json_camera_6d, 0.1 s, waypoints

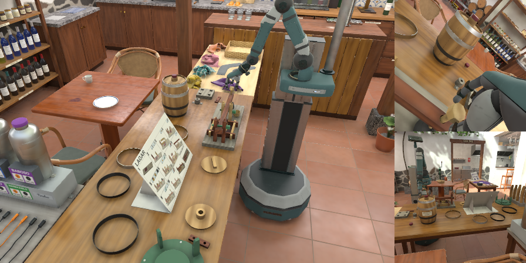R 232 -294 1935, 0 82 57, -95 -19 26, 19, tips 6 23 125, 24 70 126, 7 44 70. Base. Camera 1049, 0 -82 -57
{"arm": {"position": [0.232, -0.294, 1.935], "rotation": [-0.324, 0.540, -0.777, -0.946, -0.187, 0.264], "gripper": 0.019, "thumb": [0.006, 0.023, 0.125], "index": [0.024, 0.070, 0.126], "middle": [0.007, 0.044, 0.070]}, "base": [0.000, 0.000, 0.000]}

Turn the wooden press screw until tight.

{"arm": {"position": [0.233, -0.294, 1.936], "rotation": [-0.327, 0.537, -0.778, -0.945, -0.187, 0.268], "gripper": 0.003, "thumb": [0.000, 0.035, 0.124], "index": [0.030, 0.058, 0.125], "middle": [0.007, 0.044, 0.070]}, "base": [0.000, 0.000, -0.001]}
